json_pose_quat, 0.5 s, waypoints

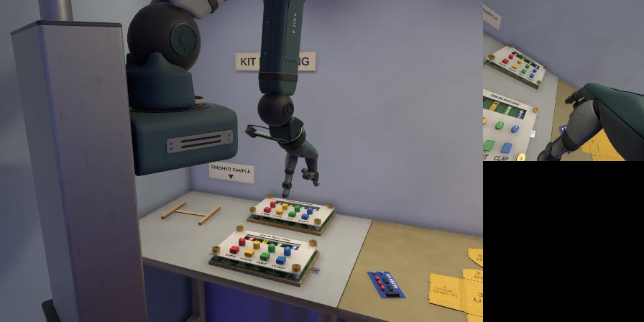R 430 55 236, 0 0 -100, 99 11 0, 72, tips 16 -13 123, 16 104 124, 6 43 74. Base. Camera -223 -601 550, 56 79 -26, 81 -58 -1
{"arm": {"position": [0.430, 0.055, 0.236], "rotation": [0.002, 0.667, 0.745, 0.001], "gripper": 0.072, "thumb": [0.016, -0.013, 0.123], "index": [0.016, 0.104, 0.124], "middle": [0.006, 0.043, 0.074]}, "base": [0.000, 0.000, 0.000]}

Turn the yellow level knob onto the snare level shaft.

{"done": true}
